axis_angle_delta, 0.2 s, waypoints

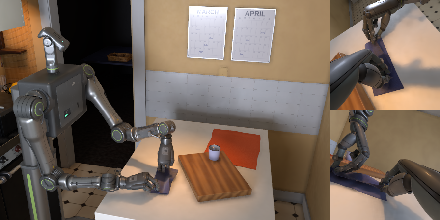R 653 -127 944, 67 35 -66, 70 0 71, 0, tips 17 48 149, 29 60 150, 8 61 150, -12 51 66, -26 50 60. L 642 44 955, -11 38 -92, -18 90 40, 0, tips 19 -50 147, 28 -68 149, 8 -67 149, -12 -51 67, -26 -50 60. Camera 1033 -1508 1992, -22 89 -39, 97 24 1

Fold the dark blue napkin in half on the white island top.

right position: -0.5 -0.2 -0.1; rotation: 0.99 -0.14 0.00 1.1; thumb: 0.2 1.8 -0.6; index: -0.3 -1.0 -0.4; middle: -0.1 -0.9 -0.4; ring: 0.0 0.0 0.1; little: 0.1 0.0 0.0
left position: -0.2 0.2 0.0; rotation: -0.51 0.81 -0.29 1.7; thumb: 0.0 -1.0 -0.4; index: -0.1 0.8 -0.3; middle: -0.1 0.8 -0.4; ring: 0.0 0.0 0.0; little: 0.1 0.1 0.0
